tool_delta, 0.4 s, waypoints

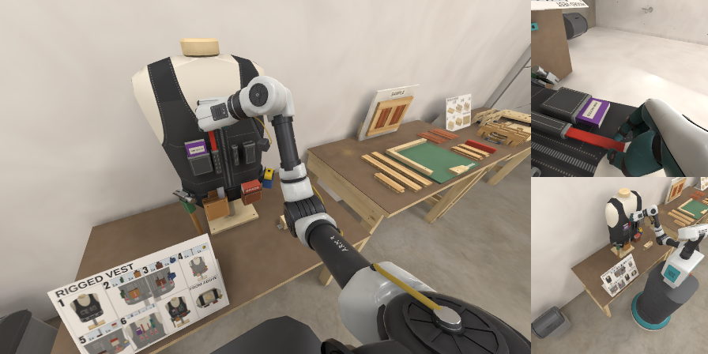R -166 221 503, -40 51 76, -89 -1 -46, 3, tips 16 33 124, 17 58 126, 6 45 63, -10 43 56, -22 42 51. Base. Head -25 39. Camera 802, 0 64 77, 100 0 0

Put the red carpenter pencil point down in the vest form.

R508500506500500500497t502512496i502488496m500500500r500500500l500500500 B500500500 E499500
